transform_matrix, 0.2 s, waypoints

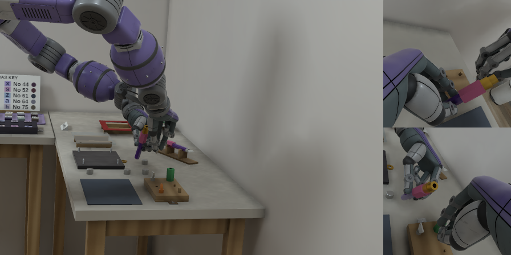R 505 -34 133, -1 18 -98, 57 81 14, 3, tips 15 37 124, 24 56 126, 6 55 125, -10 42 57. L 478 61 112, -34 -82 -46, -93 24 28, 7, tips 15 -35 123, 25 -57 126, 7 -58 125, -10 -42 56. Base. Camera 217 -1682 528, 22 96 -20, 97 -21 8
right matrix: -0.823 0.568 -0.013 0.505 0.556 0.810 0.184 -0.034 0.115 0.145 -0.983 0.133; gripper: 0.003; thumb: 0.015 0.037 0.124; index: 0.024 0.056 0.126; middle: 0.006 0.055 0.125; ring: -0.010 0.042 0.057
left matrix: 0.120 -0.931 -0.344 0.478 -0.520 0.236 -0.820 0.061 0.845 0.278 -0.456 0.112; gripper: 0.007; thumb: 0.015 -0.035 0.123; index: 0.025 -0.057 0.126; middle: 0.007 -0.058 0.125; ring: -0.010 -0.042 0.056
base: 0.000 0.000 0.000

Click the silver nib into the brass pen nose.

right matrix: -0.847 0.530 -0.046 0.498 0.477 0.795 0.375 -0.026 0.235 0.295 -0.926 0.182; gripper: 0.000; thumb: 0.016 0.047 0.121; index: 0.023 0.050 0.124; middle: 0.006 0.052 0.123
left matrix: 0.120 -0.931 -0.344 0.478 -0.521 0.236 -0.820 0.061 0.845 0.278 -0.457 0.112; gripper: 0.000; thumb: 0.023 -0.079 0.095; index: 0.018 -0.032 0.112; middle: 0.004 -0.033 0.110
